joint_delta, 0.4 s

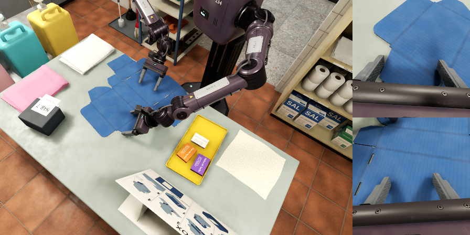R joints 81 31 -101 114 -45 -51 131, 509 17 878, 67 27 -69, 37 -93 0, 80. L joints 92 38 -122 68 -9 24 -91, 706 149 877, 45 -62 -64, -79 -61 4, 101. Torso joints 690. Base. Camera 916 622 1749, -39 -36 -85, -78 62 9

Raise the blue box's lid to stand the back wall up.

R498513475486550528448500 L519475481461465568487499 T499 B500500500
